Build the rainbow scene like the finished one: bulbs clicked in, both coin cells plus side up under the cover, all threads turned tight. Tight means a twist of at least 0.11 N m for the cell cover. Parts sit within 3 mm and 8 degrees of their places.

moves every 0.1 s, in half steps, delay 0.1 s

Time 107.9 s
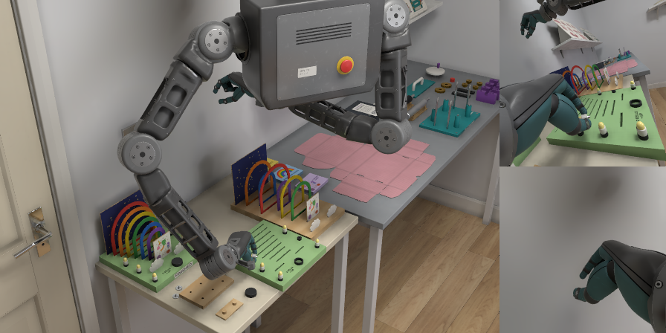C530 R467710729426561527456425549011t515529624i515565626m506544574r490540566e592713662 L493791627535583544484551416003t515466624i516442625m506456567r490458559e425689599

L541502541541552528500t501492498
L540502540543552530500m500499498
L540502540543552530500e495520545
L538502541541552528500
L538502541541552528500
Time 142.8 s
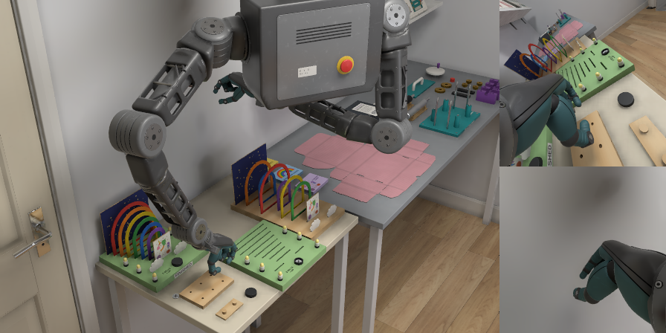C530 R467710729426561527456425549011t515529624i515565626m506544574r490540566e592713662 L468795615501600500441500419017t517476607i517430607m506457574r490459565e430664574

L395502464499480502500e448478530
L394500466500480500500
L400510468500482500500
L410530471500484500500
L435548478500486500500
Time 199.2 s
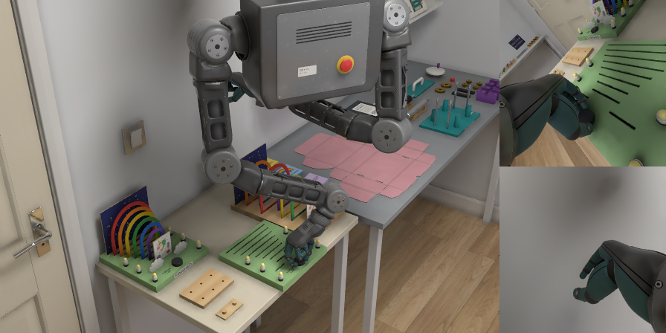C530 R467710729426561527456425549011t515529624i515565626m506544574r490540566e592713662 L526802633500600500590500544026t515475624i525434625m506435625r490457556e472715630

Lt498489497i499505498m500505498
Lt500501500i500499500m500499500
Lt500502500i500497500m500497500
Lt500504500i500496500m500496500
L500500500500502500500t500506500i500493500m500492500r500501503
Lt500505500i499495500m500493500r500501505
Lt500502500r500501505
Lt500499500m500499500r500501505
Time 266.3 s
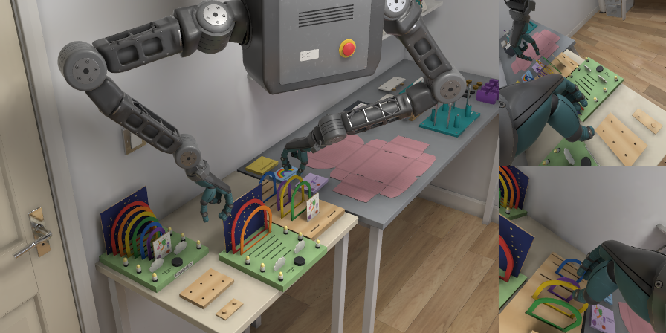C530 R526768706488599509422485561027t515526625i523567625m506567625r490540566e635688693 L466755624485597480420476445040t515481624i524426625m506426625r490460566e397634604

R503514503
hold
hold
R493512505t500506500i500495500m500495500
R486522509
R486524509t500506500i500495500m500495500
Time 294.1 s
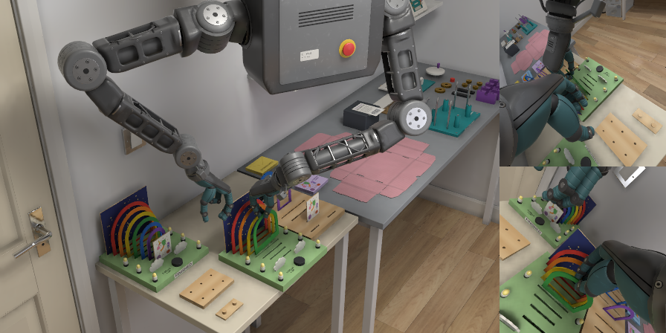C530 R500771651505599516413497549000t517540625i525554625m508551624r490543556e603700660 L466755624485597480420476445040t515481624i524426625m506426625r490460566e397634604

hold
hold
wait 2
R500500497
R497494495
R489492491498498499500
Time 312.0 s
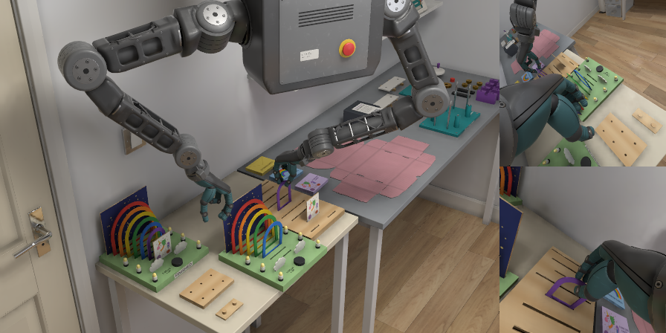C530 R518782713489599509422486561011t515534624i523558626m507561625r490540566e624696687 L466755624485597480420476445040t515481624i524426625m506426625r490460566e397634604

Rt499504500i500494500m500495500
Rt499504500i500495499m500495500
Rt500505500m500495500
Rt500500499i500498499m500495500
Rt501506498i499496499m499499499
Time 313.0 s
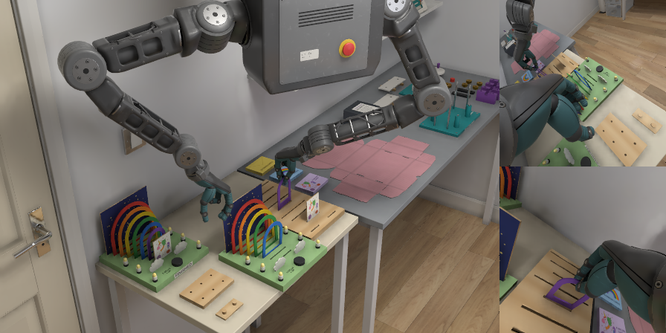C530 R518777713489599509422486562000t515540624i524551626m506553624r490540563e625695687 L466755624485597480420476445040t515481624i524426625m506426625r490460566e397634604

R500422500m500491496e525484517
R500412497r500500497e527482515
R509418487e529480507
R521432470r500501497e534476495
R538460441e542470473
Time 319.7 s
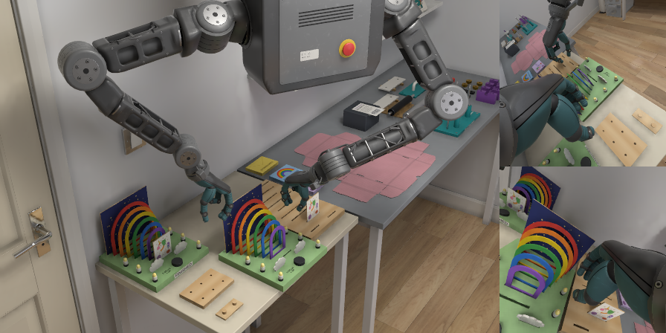C530 R525773668489599508426486565026t515526624i523567625m506567625r490540566e628689663 L466755624485597480420476445040t515481624i524426625m506426625r490460566e397634604

R556500585503496500500
R556502585503494500500
R551512579501494498500
R543524569500496500500e523486552
R530538548500496500500
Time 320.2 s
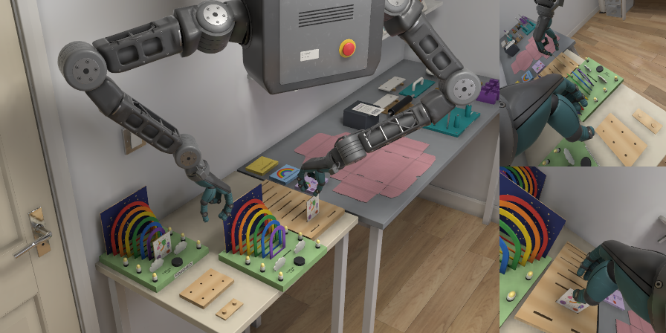C530 R538775689489599509423486562026t515526624i523567625m506567625r490540566e640684677 L466755624485597480420477445040t515481624i524426625m506426625r490460566e397634604

R519546527
R506534508
hold
hold
hold
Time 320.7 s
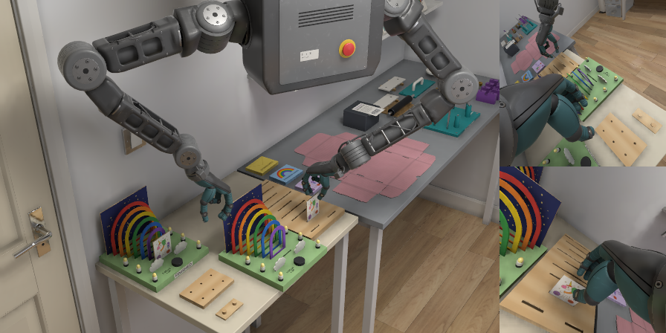C530 R542782694489599509422486561026t515526624i523567625m506567625r490540566e640684682 L466755624485597480420476445040t515481624i524426625m506426625r490460566e397634604

R495512503t500504500i500497500m500496500
R492522506
R492524506t500504500i500497500
R497516503t500504500i500497500m500496500
R500510500i500497500
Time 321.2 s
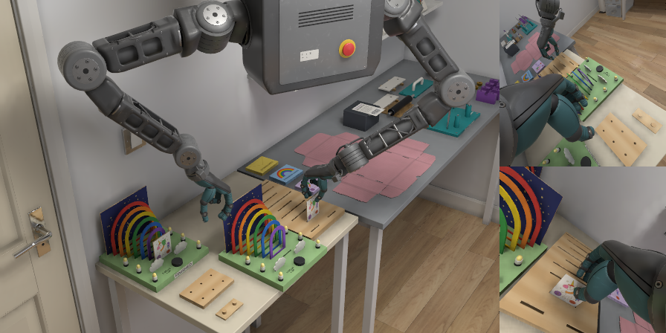C530 R541786695489599509422486561019t515530624i523564625m506563625r490540566e638686681 L466755624485597480420476445040t515481624i524426625m506426625r490460566e397634604

Rt500504500i500497500m500496500
Rt500504500i500497500m500496500
Rt500504500i500497500m500496500
Rt500504500i500496500m500496500
Rt500504500m500496500
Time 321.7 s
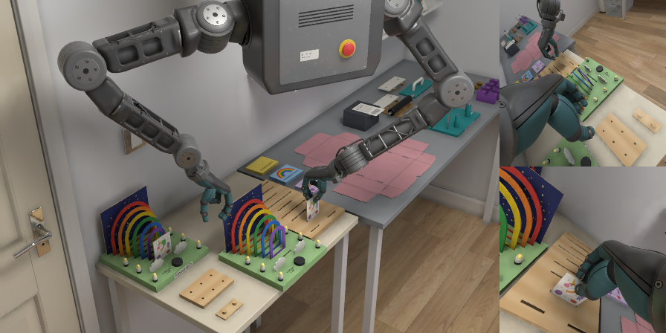C530 R541787695489599509422486561007t515536624i523559625m506557625r490540566e637687681 L466755624485597480420476445040t515481624i524426625m506426625r490460566e397634604

Rt500504500i500496500m500496500
R500498500t500504500i500496500m500496500
R500488500t500499500i500496500m500501500
R501476498i500496501
R503466500t500506499i500499500m500497499
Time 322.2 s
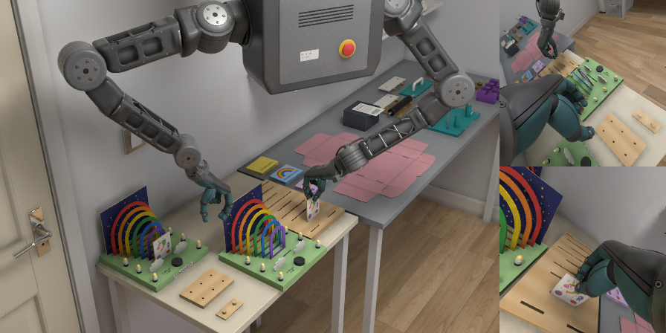C530 R540785695489599509422486561002t515538625i523554625m506555626r490540566e638686681 L466755624485597480420476445040t515481624i524426625m506426625r490460566e397634604

R502462501t501515495i499496497m500493497r500500498
R499474502t502522492i498492495m499489495r500500497
Rt502522490i498491494m499489494
Rt502521491i498490495r500500497
Rr500500497
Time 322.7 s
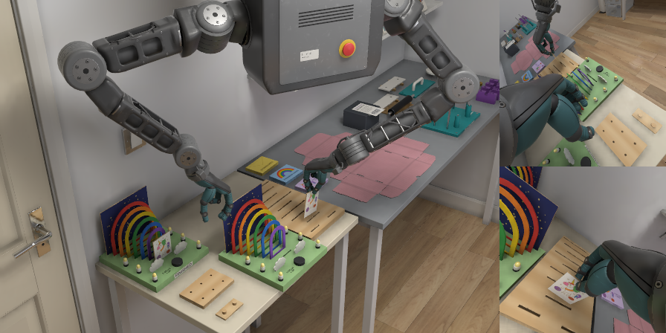C530 R541779695489599509422486561000t516541624i524554625m507553625r490540563e641684682 L466755624485597480420476445040t515481624i524426625m506426625r490460566e397634604

R500494500m498488494
R500466500r500501497
R502440491e524476515
R510444461
R518466428r500501497
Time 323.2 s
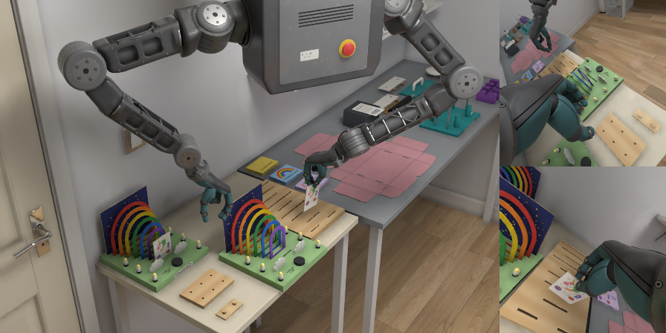C530 R541771694489599509422486561000t515541624i524554625m504553625r490541559e643681683 L466755624485597480420476445040t515481624i524426625m506426625r490460566e397634604

R522482402
R514486398503498500500
R481486404507498495500
R446486410512500489500
R422490416513500488500e431544418
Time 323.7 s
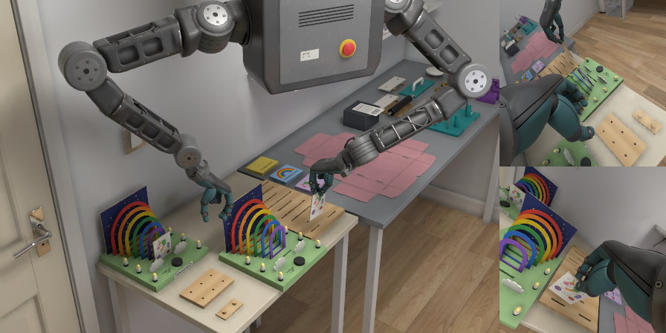C530 R541766670491599512421486560000t515541624i524554625m504553625r490542556e645678672 L466755624485597480420476445040t515481624i524426625m506426625r490460566e397634604

R420498415515498486500e419542419
R420502415515498486500e409536421
R420508412515498486500
R431532421511498488500
R440556435508498491500
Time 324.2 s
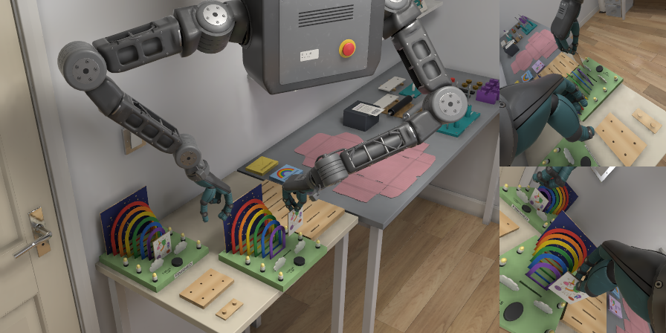C530 R521767649502597525419487557000t515541624i524554625m504553625r490542556e624687652 L466755624485597480420476445040t515481624i524426625m506426625r490460566e397634604

R456564453507500492500t501520492r500501499
R469558468
R486536483501500498500
hold
hold
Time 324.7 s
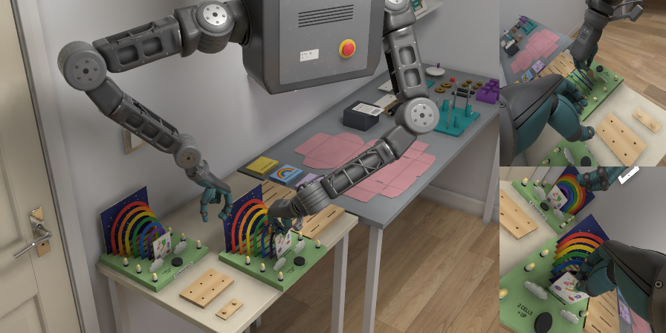C530 R513779639507595529418488556000t515541624i524554625m504553625r490543555e604692645 L466755624485597480420476445040t515481624i524426625m506426625r490460566e397634604

R502500501
hold
hold
R500500500498498499500
R499500502497494497500t500521491i497490496m501488493
R499502502497492497500
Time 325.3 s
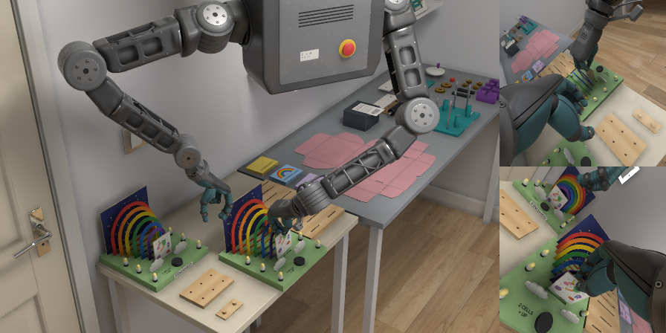C530 R513779639507596529418489556000t515541624i524554625m504553625r490543555e604692645 L466755624485597480420476445040t515481624i524426625m506426625r490460566e397634604

R500504500
R500506500m499489494
R498506499
R499506502
R499504502
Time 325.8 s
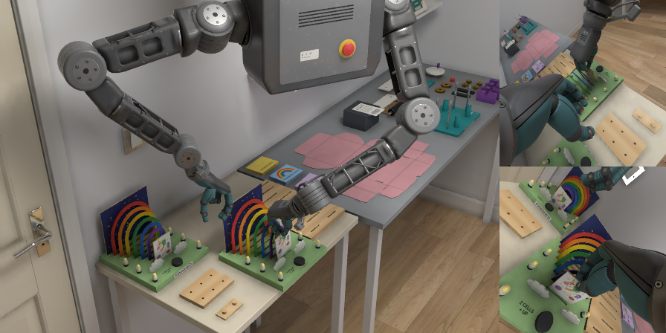C530 R513780639507596528416491553000t515541624i523554625m508552625r490543555e605693646 L466755624485597480420476445040t515481624i524426625m506426625r490460566e397634604

R499504502
R497504500
R497504500i499491496
R500504500497500500500
R501506498495500503500
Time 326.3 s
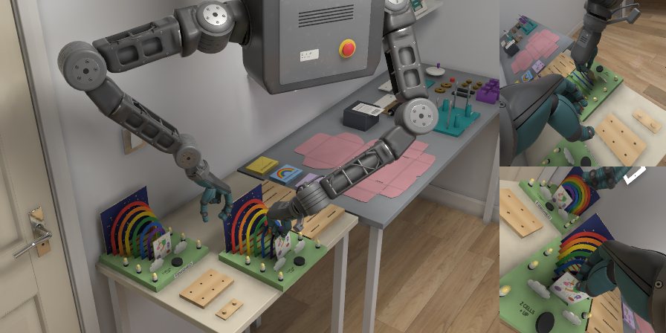C530 R513782640507596528416491553000t515541624i523554625m508553625r490543555e604693646 L466755624485597480420476445040t515481624i524426625m506426625r490460566e397634604

R504506498493500505500
R504506501492500506500
R506506505491500508500
R508506509489500509500
R509506511489498509500
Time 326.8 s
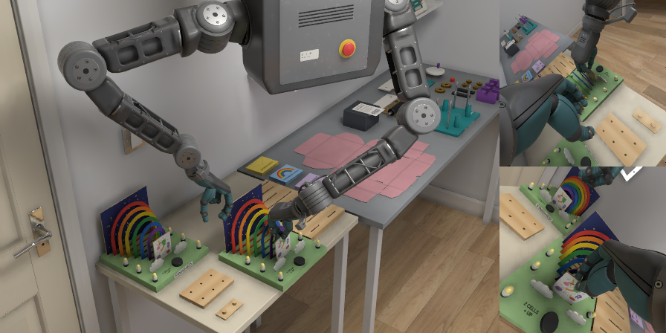C530 R513783640503598522416490554000t515541624i524554625m508553625r490543555e606693648 L466755624485597480420476445040t515481624i524426625m506426625r490460566e397634604

R508506509492498509500
R508508509493500508500t500521491i498492497
R506508508493500505500
R503508508
R502510507497500500500
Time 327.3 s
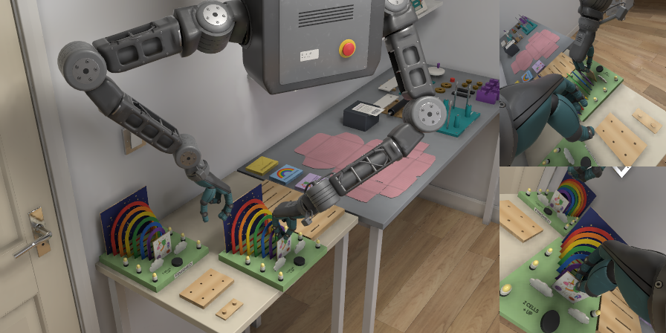C530 R515785642496599514417489554000t516541624i524554625m508553625r490543555e611694652 L466755624485597480420476445040t515481624i524426625m506426625r490460566e397634604

hold
R499500502500500500500
R499498502
Rt500522491m497488493
hold
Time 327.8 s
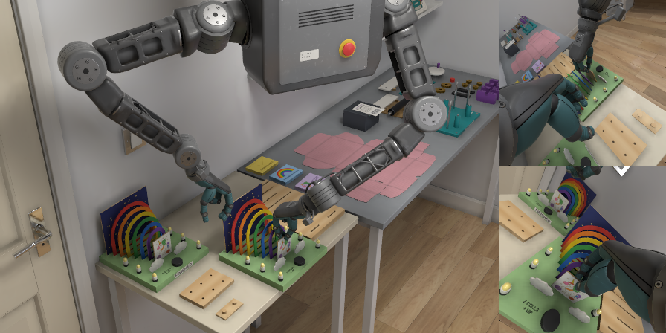C530 R515786642496599513416489554000t516541624i524554625m508552625r490543555e612694653 L466755624485597480420476445040t515481624i524426625m506426625r490460566e397634604

R499500502
hold
Rt502519493i498493498
R502498501t501508497i499497499m501495497
R502496501t500499500i500501500m500501500
R503490500t500497500i501503500m500503500
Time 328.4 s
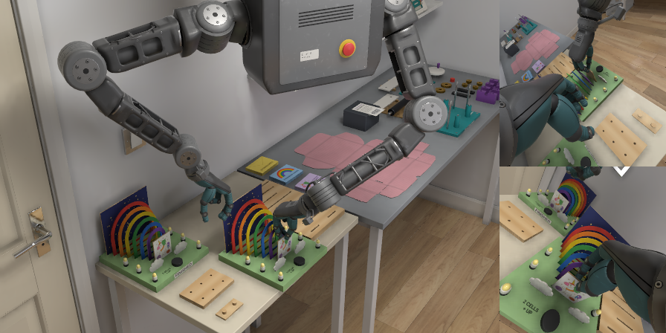C530 R515785642496599513416489554000t515540625i524555625m503553625r490543555e612694653 L466755624485597480420476445040t515481624i524426625m506426625r490460566e397634604

R501484498t500496500i500505500m499505500
R498478499t500493500i500507500m500508500r500498504
R498472499i500504500m502506500r500497506
R497460503500502503500t500497500r500498508
R495452506502502504500m502501500
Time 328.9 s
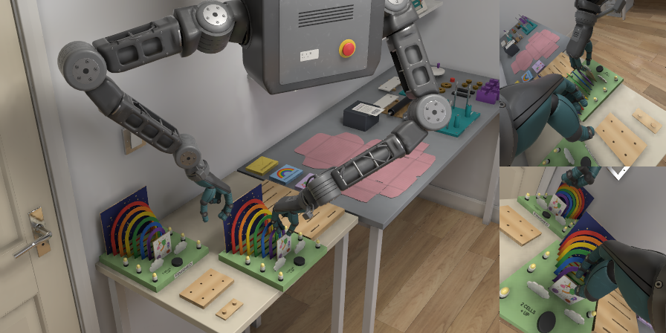C530 R515780642495599513417489554014t514532625i524561625m504561625r490541560e614693652 L466755624485597480420476445040t515481624i524426625m506426625r490460566e397634604

R483460517504504514500r500500504
R468474531506508524500m501500500
R463486539509510529500r500500502
R464490535508510528500
R475496523504506520500
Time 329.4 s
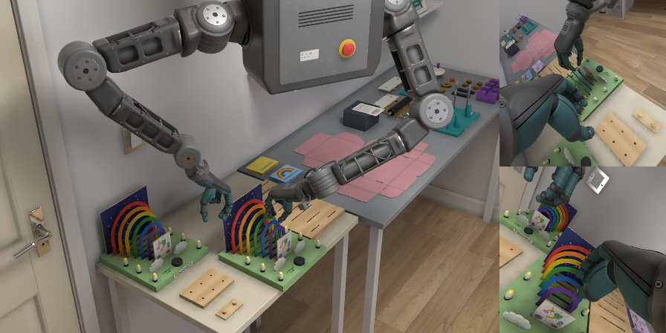C530 R509772649480596519423473558014t515532625i524561625m506561625r490540566e616693654 L466755624485597480420476445040t515481624i524426625m506426625r490460566e397634604

hold
hold
hold
hold
hold
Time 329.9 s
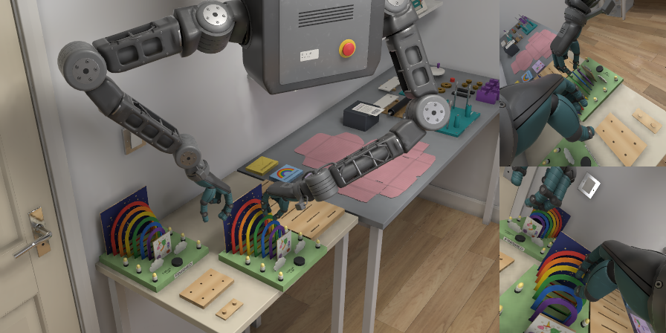C530 R506772651474595520426468559014t515532625i524561625m506561625r490540566e614694656 L466755624485597480420476445040t515481624i524426625m506426625r490460566e397634604

hold
Rt509504500i501509502m500503502
Rt535518493i503536500m501520506r500498512
Rt548536479i503563486m500551503r498515541
Rt540549464i502566473m499574485r494563551
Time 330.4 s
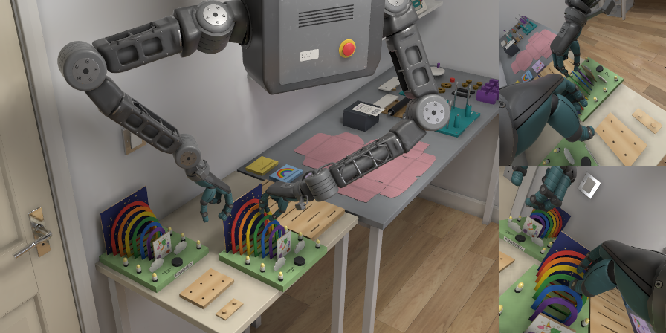C530 R506772651475595520426468559023t538542622i526585627m507574630r490538574e614694656 L466755624485597480420476445040t515481624i524426625m506426625r490460566e397634604

Rt508554457i499542476m498561478r493602518
Rt494537468m498535480r495586490
Rt496516484i499506493m499511491r499535486
Rt498503497i498496504r500506495
Rt499488508i492470521m499469515r501484510
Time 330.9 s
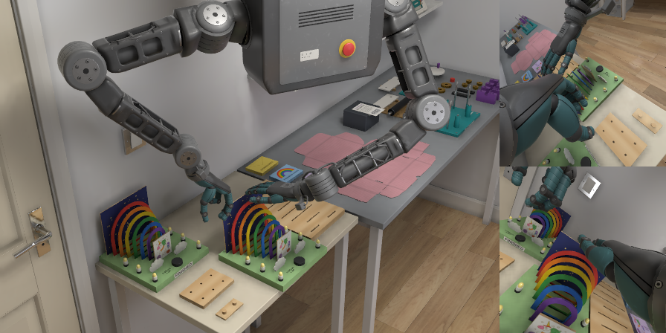C530 R506772651475595520426468559028t562600575i526640600m505646609r483637605e614694656 L466755624485597480420476445040t515481624i524426625m506426625r490460566e397634604

Rt488475514i491435528m499419507r503440513
Rt477462510i494424518m501406474r506409484
Rt466456497i498443504m503434454r506425452
Rt475470493i500471497m502477464r504465451
Rt485482496i500491498m501496486
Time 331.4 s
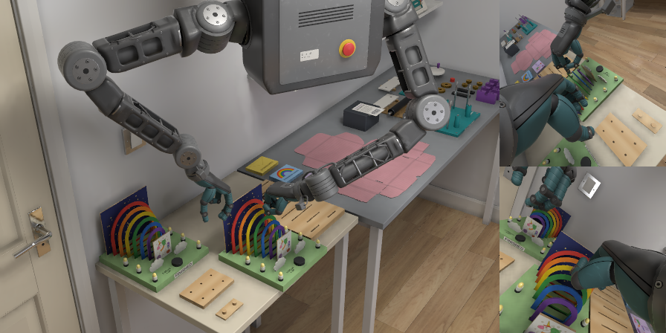C530 R506772651475595520426468559000t532557586i517558627m506545586r489541581e614694656 L466755624485597480420476445040t515481624i524426625m506426625r490460566e397634604

Rt495496497m500499494r500500492
Rt496497498i501494498m500500495
R514510491t497497498m500500496r500500499
R527524478503500500500i500496499
R527534478
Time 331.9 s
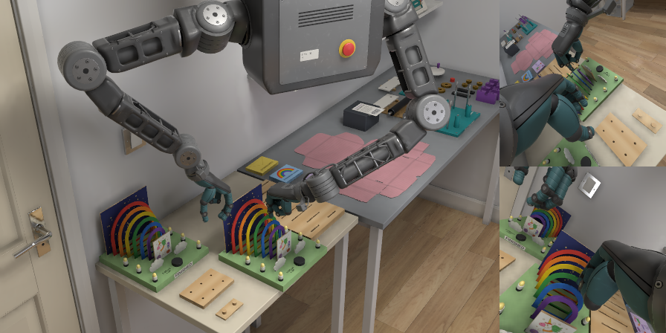C530 R508773650475595520426468559000t521545581i517548624m506544575r490540566e614694656 L466755624485597480420476445040t515481624i524426625m506426625r490460566e397634604

R511534491
R500524500
R500512500
hold
R504502498
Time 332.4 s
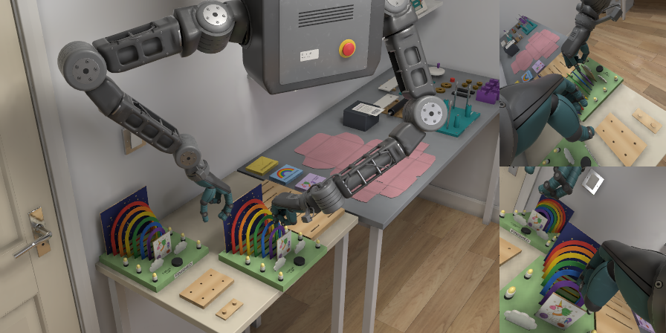C530 R510779647475594521426467559000t521544581i517548625m506543575r490540566e613695657 L466755624485597480420476445040t515481624i524426625m506426625r490460566e397634604

hold
R505500497
R504500495
R504500495
hold
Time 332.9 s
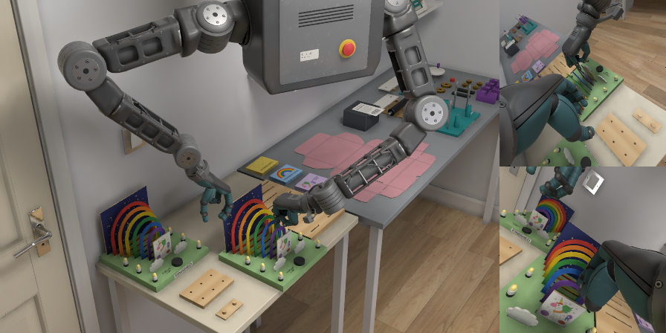C530 R511779647475594521426467558000t521544581i517548625m506543575r490540566e613695657 L466755624485597480420476445040t515481624i524426625m506426625r490460566e397634604

R503498500
R500490500
R499480502
R483478514
R464486529
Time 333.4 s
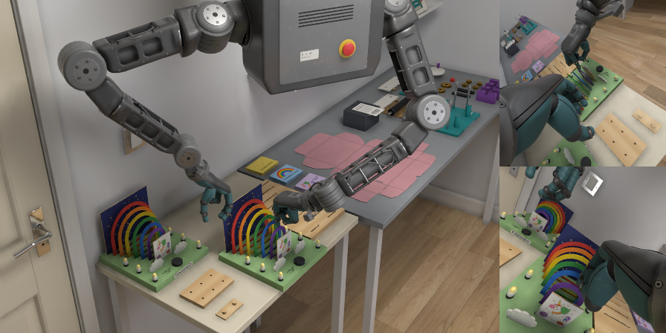C530 R511776647475594521426467559000t521544581i517548625m506543575r490540566e614695656 L466755624485597480420476445040t515481624i524426625m506426625r490460566e397634604

R465498528
R483506514
R500508500
R500506500
R501502498
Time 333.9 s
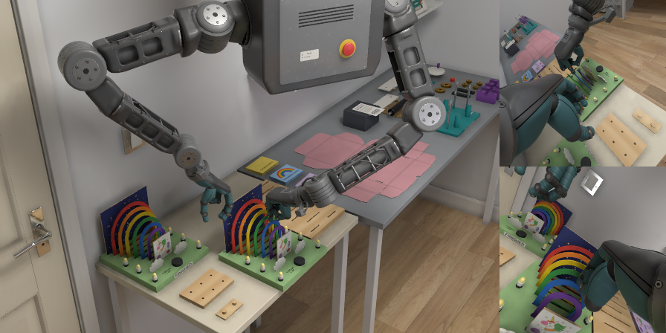C530 R506776651475594521426467559000t521544581i517548625m506543575r490540566e612696657 L466755624485597480420476445040t515481624i524426625m506426625r490460566e397634604

R503502497
R504500495
R504500495
R507500495
hold
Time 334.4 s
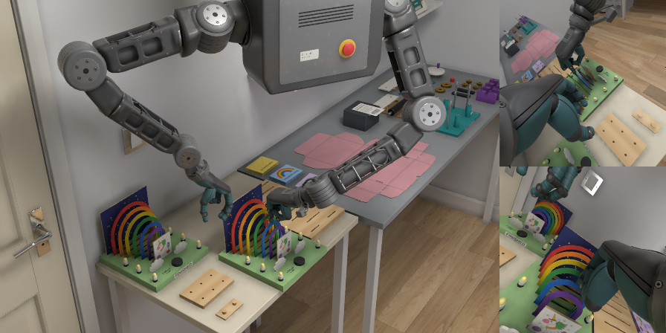C530 R507776650475594521426467559000t521544581i517548625m506543575r490540566e612696657 L466755624485597480420476445040t515481624i524426625m506426625r490460566e397634604

R504500498
R501498498
R501490498
R499480502
R483480514
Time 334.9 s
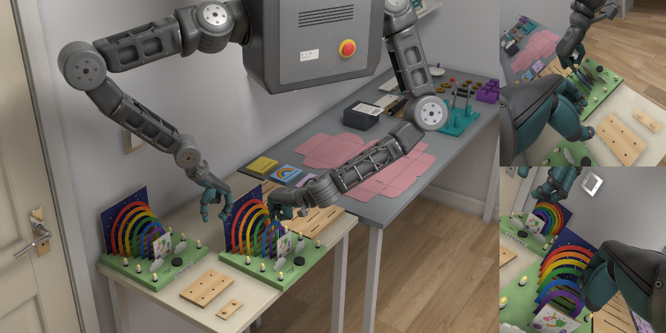C530 R507775650475594521426467559000t521544581i517548625m506543575r490540566e613695657 L466755624485597480420476445040t515481624i524426625m506426625r490460566e397634604

R462486531
R461496530
R483506514
R500510500
hold
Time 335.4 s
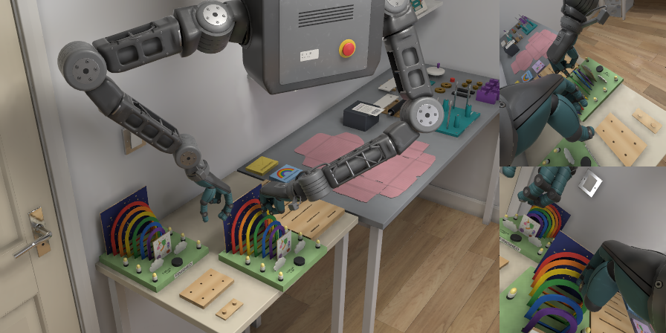C530 R502774654475594521426467559000t521544581i517548625m506543575r490540566e611696657 L466755624485597480420476445040t515481624i524426625m506426625r490460566e397634604

R500502500
R503502497
R505500497
R507500495
R507500495
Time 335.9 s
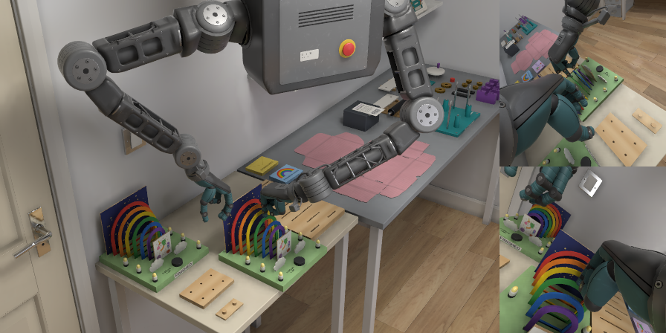C530 R502774654475594521426467559000t521544581i517548625m506543575r490540566e611696657 L466755624485597480420476445040t515481624i524426625m506426625r490460566e397634604

R504500495
hold
R501498498
R500490500
R500480500
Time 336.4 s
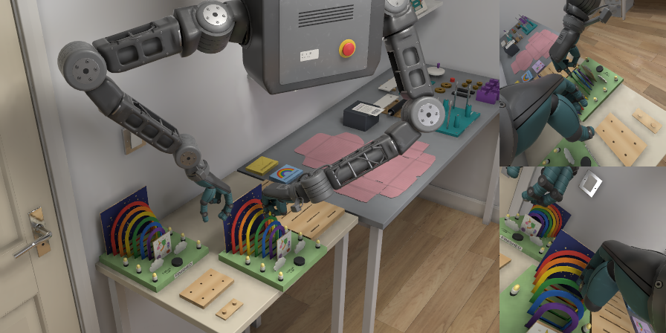C530 R503774653475594521426467559000t521544581i517548625m506543575r490540566e611696657 L466755624485597480420476445040t515481624i524426625m506426625r490460566e397634604

R500482500
hold
hold
hold
R479498518
R460496534
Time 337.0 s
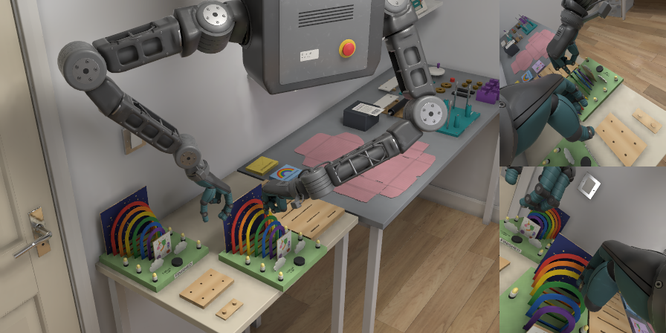C530 R503771653475594521426467559000t521544581i517548625m506543575r490540566e613695656 L466755624485597480420476445040t515481624i524426625m506426625r490460566e397634604

R464498529
R486504509
R501508498
R500506500
R501502498
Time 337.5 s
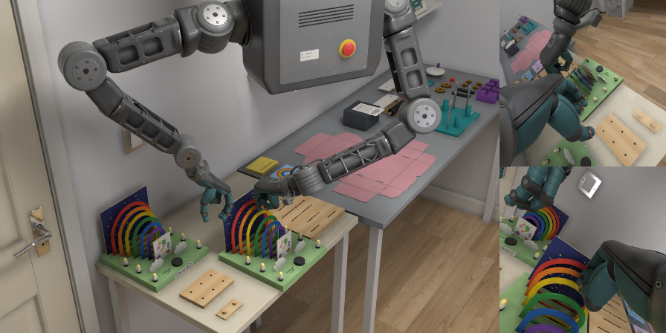C530 R498771658475594521426467559000t521544581i517548625m506543575r490540566e609697657 L466755624485597480420476445040t515481624i524426625m506426625r490460566e397634604

R503500497
R505500497
R507502495
R507500495
R504500495
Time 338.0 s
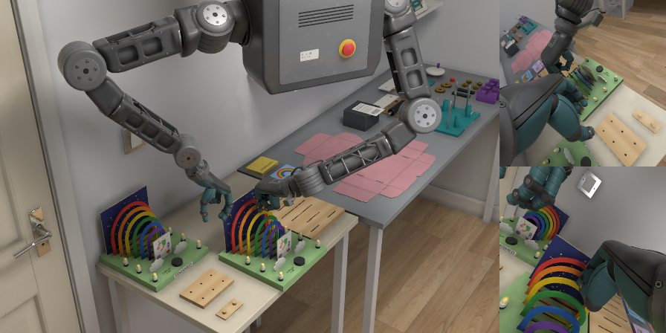C530 R498772657475594521426467559000t521544581i517548625m506543575r490540566e609697657 L466755624485597480420476445040t515481624i524426625m506426625r490460566e397634604

R503500497
R501498498
R501488498
R497478503
R477480517
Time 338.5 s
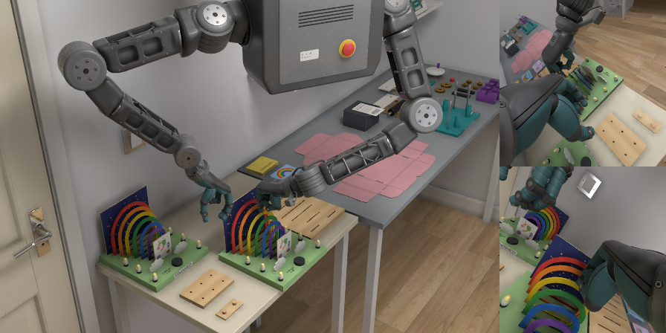C530 R499771656475594521426467559000t521544581i517548625m506543575r490540566e610696656 L466755624485597480420476445040t515481624i524426625m506426625r490460566e397634604

R458488533
R464498529
R488506511
R500510500
R500506500
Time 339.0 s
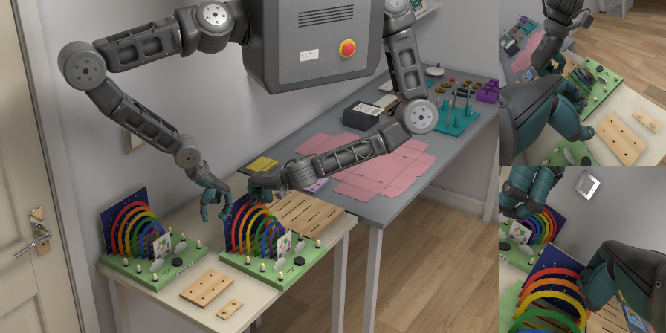C530 R493769661475594521426467559000t521544581i517548625m506543575r490540566e607697656 L466755624485597480420476445040t515481624i524426625m506426625r490460566e397634604

R501502498
R507502495
R507500495
R507500495
R504500495
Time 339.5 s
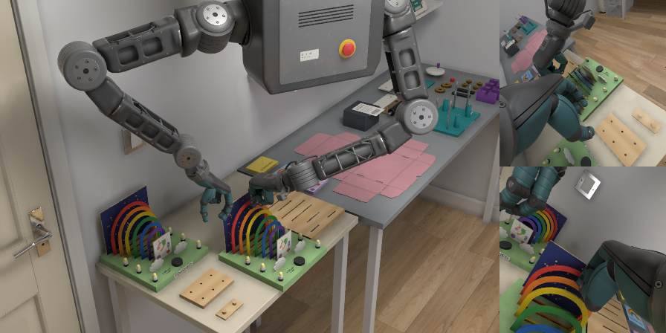C530 R494769660475594521426467559000t521544581i517548625m506543575r490540566e607697657 L466755624485597480420476445040t515481624i524426625m506426625r490460566e397634604

R504500495
hold
R503498497
R500488500
R497478503
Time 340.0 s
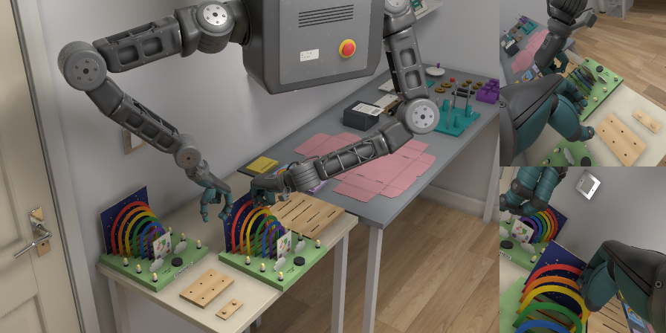C530 R495769660475594521426467559000t521544581i517548625m506543575r490540566e608697656 L466755624485597480420476445040t515481624i524426625m506426625r490460566e397634604

R477480520
R458488533
R462498528
R487506512
R502508501
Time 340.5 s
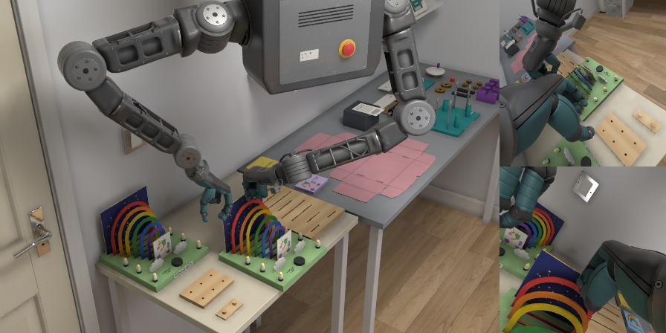C530 R489766664475594521426467559000t521544581i517548625m506543575r490540566e605698656 L465755624485597480420476445040t515481624i524426625m506426625r490460566e397634604

R501506498
R503504497
R505502494
R507500495
R507500495
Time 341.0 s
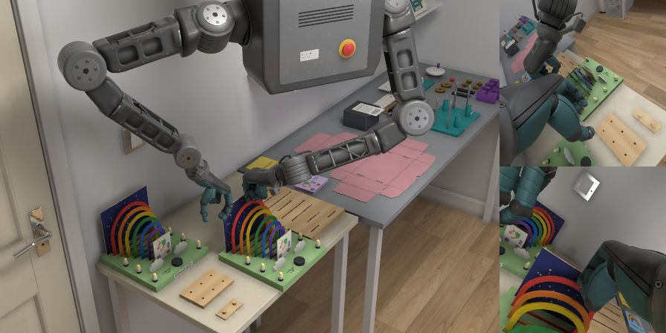C530 R489767664475594521426467559000t521544581i517548625m506543575r490540566e605698657 L466755624485597480420476445040t515481624i524426625m506426625r490460566e397634604

R507500495
R504500495
R503500497
R501496498
R501486498
